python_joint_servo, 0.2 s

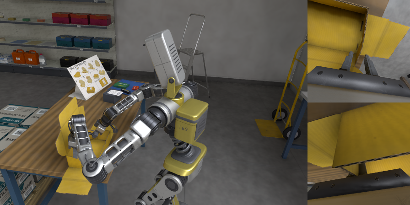R joints 77 -3 -100 74 48 -59 63, 507 144 833, 50 27 -83, -48 88 0, 2. L joints 26 67 -19 116 67 -101 58, 393 370 907, 14 6 -99, -45 89 -1, 34. Torso joints 388. Base. Camera -433 944 1723, 47 -74 -48, -84 -54 3
right.servo_j([1.336, -0.060, -1.744, 1.296, 0.841, -1.028, 1.107])
right.gripper.move(0.002)
left.servo_j([0.447, 1.162, -0.337, 2.029, 1.161, -1.767, 1.011])
left.gripper.move(0.034)
torso.move(0.388)
base.move(0.000, 0.000, 0.000)

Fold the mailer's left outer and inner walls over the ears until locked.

right.servo_j([1.321, -0.059, -1.758, 1.292, 0.819, -1.011, 1.117])
right.gripper.move(0.000)
left.servo_j([0.368, 1.126, -0.225, 2.030, 1.139, -1.800, 0.973])
left.gripper.move(0.000)
torso.move(0.386)
